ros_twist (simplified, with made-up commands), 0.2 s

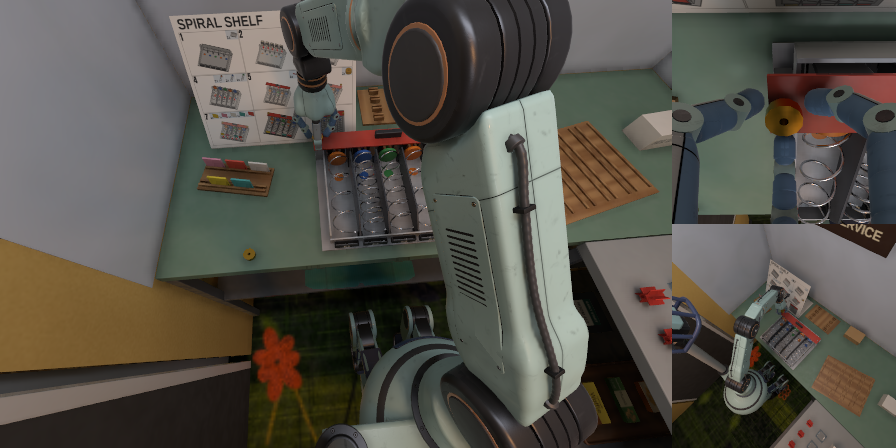R 531 208 86, -1 0 -100, -50 -86 1, 34, tips 0 -25 147, 22 13 146, -22 13 147. Base. Camera 40 205 602, 42 -4 -90, -9 -100 0

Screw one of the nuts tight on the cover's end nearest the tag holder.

twist: {linear: {x: 0.000, y: 0.000, z: 0.000}, angular: {x: 0.00, y: 0.00, z: 2.19}}
gripper: {position: 0.035}
thumb: {thumb_x: 0.000, thumb_y: 0.000, thumb_z: 0.000}
index: {index_x: 0.000, index_y: 0.000, index_z: 0.000}
middle: {middle_x: 0.000, middle_y: 0.000, middle_z: 0.000}
cmd_vel: {linear: {x: 0.000, y: 0.000}, angular: {z: 0.00}}
